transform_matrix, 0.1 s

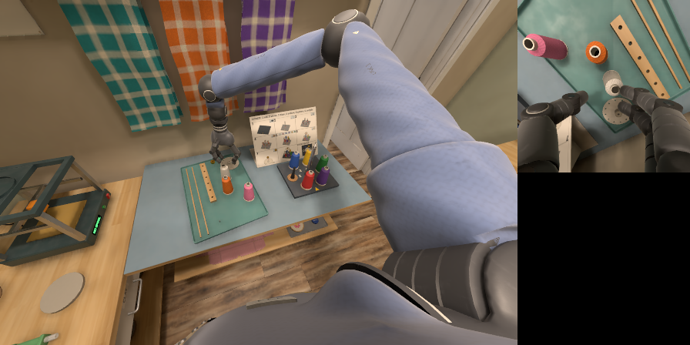R 803 -76 162, -1 -1 -100, 59 81 -1, 52, tips 0 -38 176, 15 36 178, -15 36 178. Base. Camera 134 -29 763, 65 -21 -73, -31 -95 0
matrix: -0.807 0.590 -0.010 0.803 0.590 0.807 -0.007 -0.076 0.004 -0.012 -1.000 0.162; gripper: 0.052; thumb: 0.000 -0.038 0.176; index: 0.015 0.036 0.178; middle: -0.015 0.036 0.178
base: 0.000 0.000 0.000

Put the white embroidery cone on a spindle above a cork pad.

matrix: -0.807 0.590 -0.002 0.812 0.590 0.807 -0.003 -0.059 0.000 -0.003 -1.000 0.149; index: 0.015 0.037 0.178
